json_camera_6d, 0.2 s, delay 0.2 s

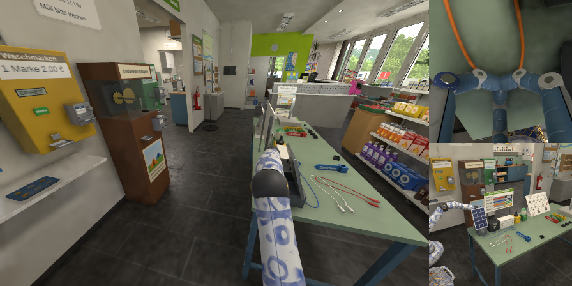R 293 273 788, 10 88 46, 54 34 -77, 0, tips 0 -8 131, 5 3 132, -6 2 132. Base. Camera 1358, 0 -90 -45
{"arm": {"position": [0.293, 0.273, 0.788], "rotation": [0.838, -0.325, 0.439, 0.537, 0.340, -0.772], "gripper": 0.000, "thumb": [0.000, -0.008, 0.131], "index": [0.005, 0.003, 0.132], "middle": [-0.006, 0.002, 0.132]}, "base": [0.000, 0.000, 0.000]}

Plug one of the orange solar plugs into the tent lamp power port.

{"arm": {"position": [0.292, 0.255, 0.772], "rotation": [0.838, -0.325, 0.439, 0.536, 0.340, -0.772], "gripper": 0.000, "thumb": [0.000, -0.002, 0.128], "index": [-0.004, -0.002, 0.125], "middle": [0.004, -0.002, 0.125]}, "base": [0.000, 0.000, 0.000]}
